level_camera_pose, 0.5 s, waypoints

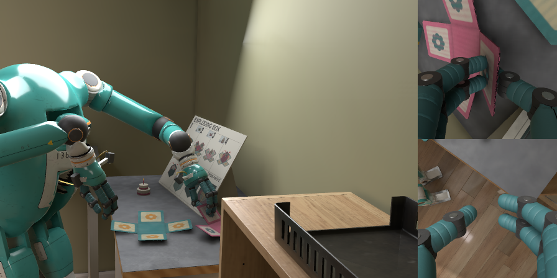R -256 454 1251, 23 93 29, 79 0 -62, 21, tips 0 -20 145, 12 19 147, -12 19 147. L 16 545 1531, 41 83 -38, -61 56 55, 0, tips 0 8 145, 12 -8 146, -12 -8 146. Base. Camera 593, 1 20 98, 100 -3 0
R436613563523593529579500438021t500500500i500500500m500500500 L504636633541583462439556555000t500500500i500500500m500500500 B500500500

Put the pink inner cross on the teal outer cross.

R445617568515596522587498450022 L501616633541582460441557557000t500493497i500506498m500506498
